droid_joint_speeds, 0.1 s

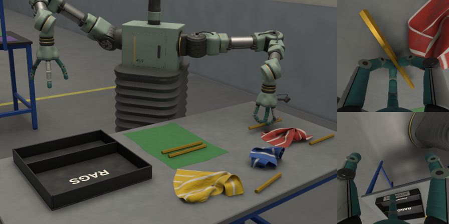R joints -30 130 26 114 -84 80 105, 414 -346 190, 0 0 -100, 0 100 0, 142, tips 0 -82 147, 71 41 147, -71 41 147. L joints 78 114 -96 120 -120 87 29, 187 564 23, -1 0 -100, 67 74 0, 6, tips 0 20 133, 5 -3 135, -6 -3 134. Torso joints 348. Base. Camera 1883 512 655, -92 -21 -34, -24 97 4

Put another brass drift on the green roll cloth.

[0.00, 0.00, 0.00, 0.00, 0.00, 0.00, 0.00, 0.00, 0.000, 0.000, 0.000, 0.000, 0.000, 0.000, 0.000, 0.000, 0.000, 0.00, 0.00, 0.00, 0.00, 0.00, 0.00, 0.00, 0.99, 0.000, 0.000, 0.000, 0.000, 0.000, 0.000, 0.000, 0.000, 0.000, 0.000, 0.000, 0.000, 0.00]
